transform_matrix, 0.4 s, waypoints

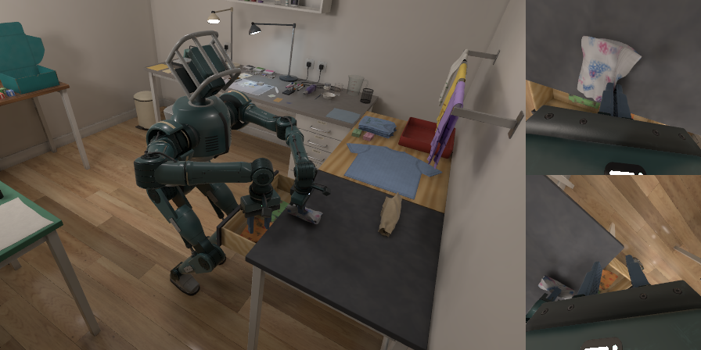R 499 -299 917, 1 1 -100, -58 -82 -1, 44. L 541 -35 819, 0 20 -98, 0 -98 -20, 3. Base. Camera 826 -914 1592, -39 73 -57, 86 51 6
right matrix: 0.816 -0.579 0.010 0.499 -0.579 -0.816 0.008 -0.299 0.004 -0.012 -1.000 0.917; gripper: 0.044
left matrix: 1.000 -0.002 -0.001 0.541 -0.002 -0.980 0.201 -0.035 -0.001 -0.201 -0.980 0.819; gripper: 0.003
base: 0.000 0.000 0.000

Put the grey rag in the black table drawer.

right matrix: 0.816 -0.579 0.010 0.499 -0.579 -0.816 0.007 -0.299 0.004 -0.011 -1.000 0.917
left matrix: 1.000 -0.004 -0.003 0.534 -0.004 -0.989 0.150 -0.005 -0.003 -0.150 -0.989 0.852; gripper: 0.001
